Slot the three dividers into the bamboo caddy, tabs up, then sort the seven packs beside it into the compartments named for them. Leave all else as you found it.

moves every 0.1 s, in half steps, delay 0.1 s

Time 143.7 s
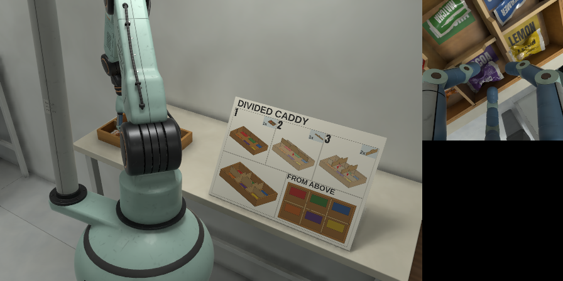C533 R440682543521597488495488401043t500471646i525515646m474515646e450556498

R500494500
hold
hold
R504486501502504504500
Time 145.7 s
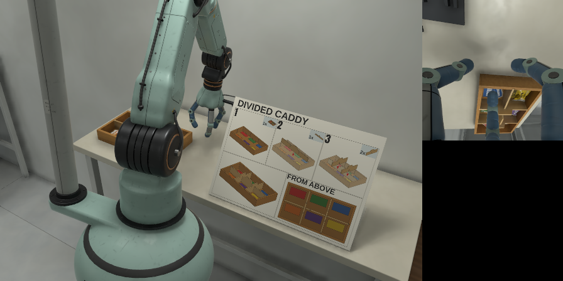C533 R503675538486599499417488445060t500462646i533519647m467519647e489548486

R598506488507538501500
R600506486507538501500
R601508485507536501500
R604510484508536499500
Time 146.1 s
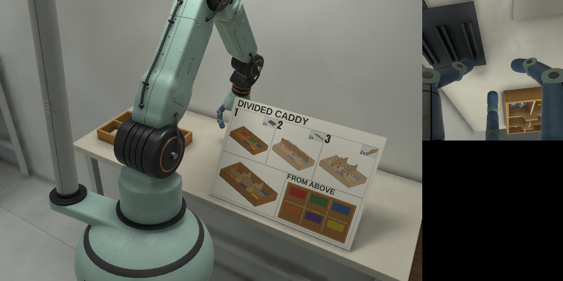C533 R522676535485599507406488467060t500462646i533519647m467519647e497549484

R604510484508536499500
R605508483508536499500
R606510481511536499500
R605512480511536499500
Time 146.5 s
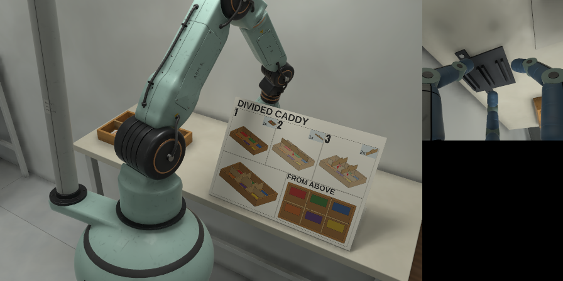C533 R545678532488598517401489493060t500462646i533519647m467519647e508553482

R604512482511536499500
R601514482513536501500
R592514482513534501500
R583516484513534501500
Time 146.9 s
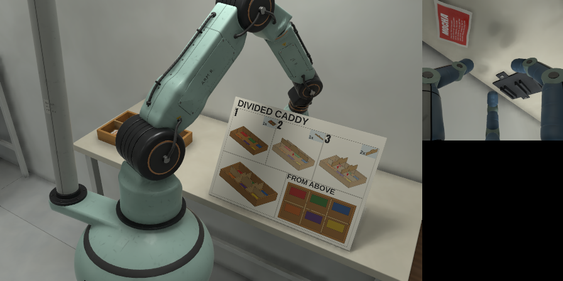C533 R567681529493596529402488518060t500462646i533519647m467519647e519558479

R570516487513532503500
R549516490513530506500
R531516492510526506500
R514510496507516504500
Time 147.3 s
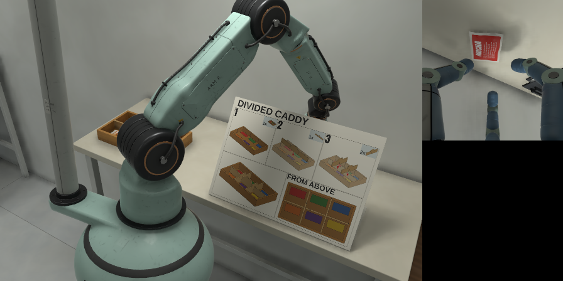C533 R581684526497592538410481539060t500462646i533519647m467519647e527564476

hold
R500500500
hold
R502502501
R503514505500502500500
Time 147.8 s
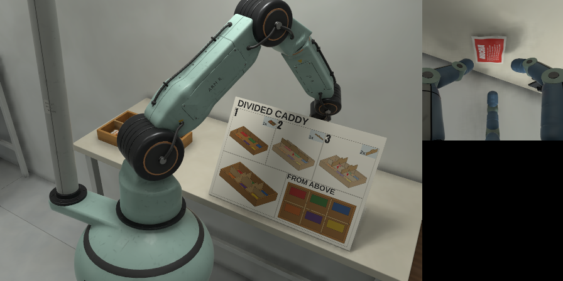C533 R582685526498591540412480542060t500462646i533519647m467519647e529565475

R506528508501504498500
R508532507
R503530503t500505500i495497500m505497500
R500518500t500511500i490494500m510494500
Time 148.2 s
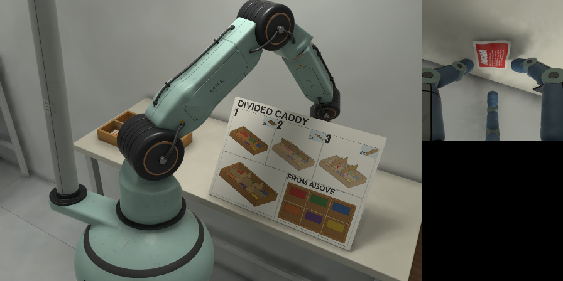C533 R583690527499591541412480544060t500462646i533519647m467519647e531569476

R498510496t500511500i490494500m510494500
Rt500511500i490494500m510494500
R500504497t500511500i490494500m511494500
R500504497t500511500i490493500m511494500
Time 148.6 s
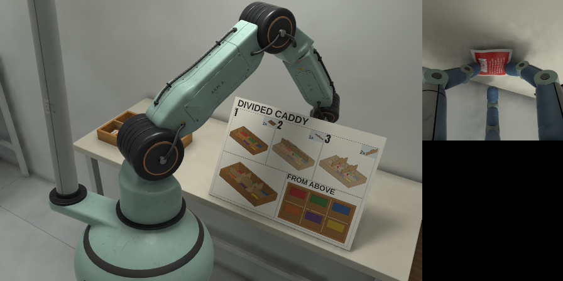C533 R583692527500591541412480544034t500475646i521513647m479512647e532570477

R500504497t500506500i496497499m504497499
R501502496t500503499i495497498m505497498
R500502494t500503499i495497498m505497498
hold
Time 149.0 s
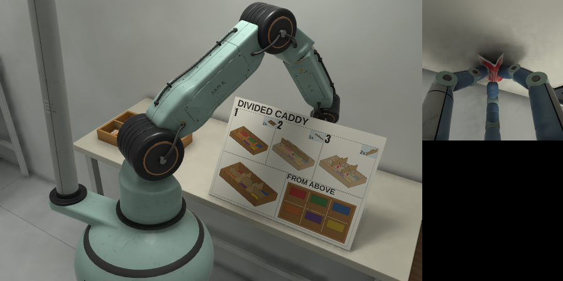C533 R583693526499591541412480544017t500483646i514508646m486508646e532570476

R500502497
R500502497
R501502496t500501500m503498499
R501504496
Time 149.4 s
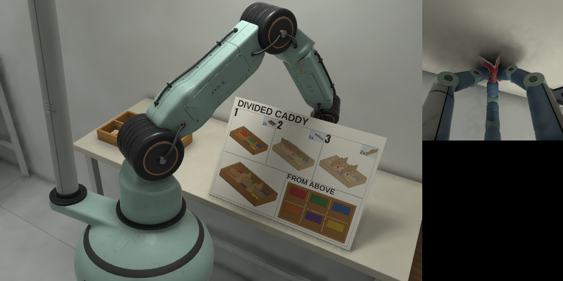C533 R583693525500591541412480544011t500486645i511506645m488507646e532570476

R501504496
Ri498499499
R498504496
hold
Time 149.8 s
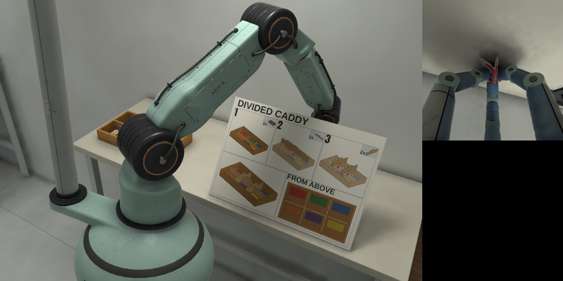C533 R583693525500591541412480543009t500487645i511506645m489506646e533570476

Rt500499501
R500502500
R500494500
R500484500
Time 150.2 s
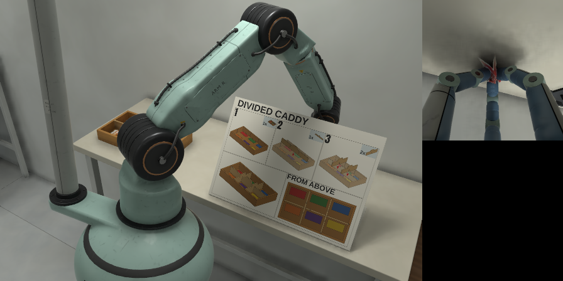C533 R583693524500591541412480544008t500488645i510506645m489506646e532570476

R500474500
R500466500t500501500m502499499
R500466500
R500470500
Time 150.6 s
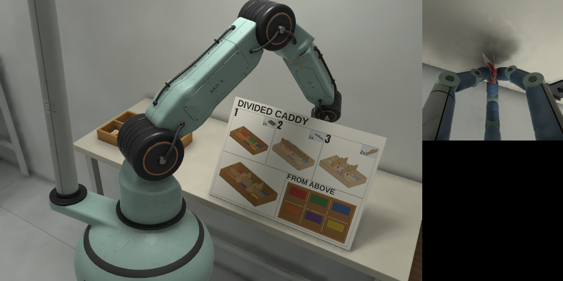C533 R583687524500591541412480544009t500487646i510505645m489506645e530566474

R500482500i498499500m503499499
hold
hold
Rt500501499m502498499
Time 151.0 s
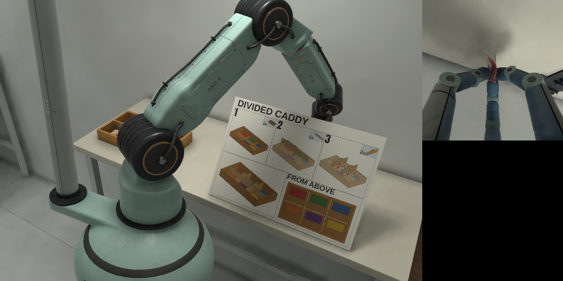C533 R583684524500591541412480544007t500487646i509505645m491506645e529564474

hold
Ri499500500
hold
hold
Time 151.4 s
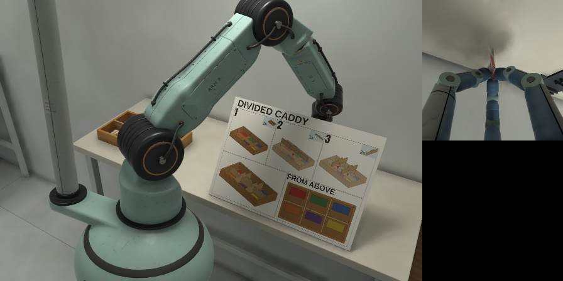C533 R583684524499591541412480544005t500488645i509504645m492505645e529564474

hold
R486490507496494499500
R468480512493488499500
R442476521492482501500
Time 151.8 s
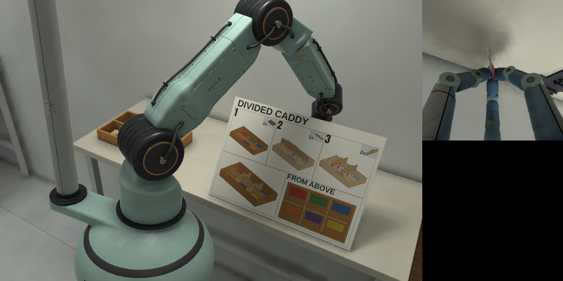C533 R581683525499592539411481541005t500488645i509504645m492505645e527562475

R418478530489476504500
R406482535489474504500
R403486535489476504500
R400486535492476503500
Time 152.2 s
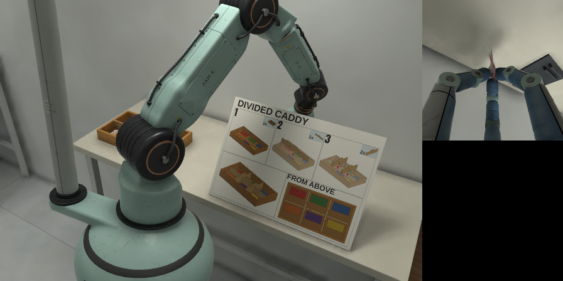C533 R563679531491595531405482527005t500488645i509504645m492505645e517557479

R400486535492474503500
R400490535492474503500
R399492534493474502500
R399490534495472503500
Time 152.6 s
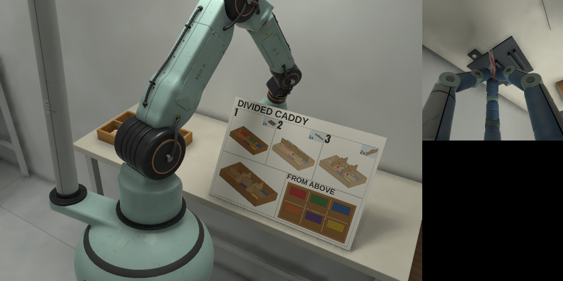C533 R541676538485596523402482510005t500488645i509504645m492505645e507553483

R400490532495472503500
R402492534496472502500
R399494534497472500500
R397494533496472499500
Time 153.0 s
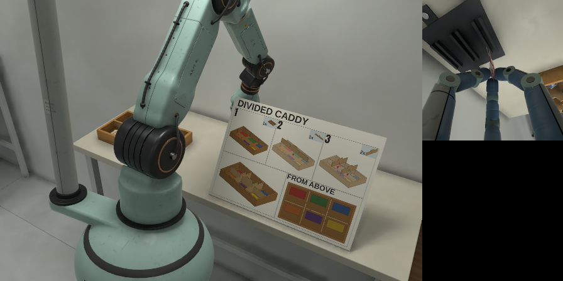C533 R519674545480597516402482490005t500488645i509504645m492504645e497551487

R400494532496472499500
R399494534497470500500
R399496531498470499500
R396496531500470497500
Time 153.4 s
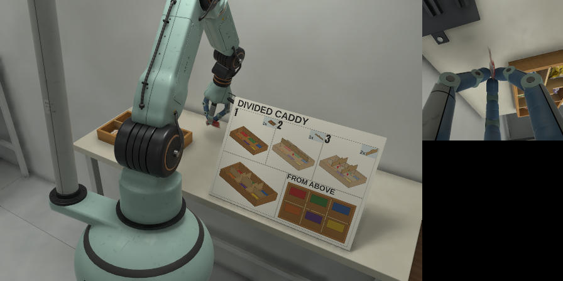C533 R500673551479597509406482472005t500488645i509504645m492504645e490550490

R396496531501470498500
R399498531501472498500
R400500532500472497500
R396502531500472497500
